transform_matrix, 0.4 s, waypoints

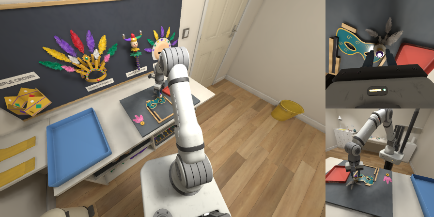R 679 -9 71, 0 0 -100, 79 -61 0, 34. Camera -2 132 708, 62 -15 -77, -24 -97 0
matrix: 0.608 0.794 0.000 0.679 0.794 -0.608 0.000 -0.009 0.000 0.000 -1.000 0.071; gripper: 0.034

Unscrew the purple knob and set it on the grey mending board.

matrix: 0.699 0.715 0.000 0.679 0.715 -0.699 0.000 -0.008 0.000 0.000 -1.000 0.071; gripper: 0.014
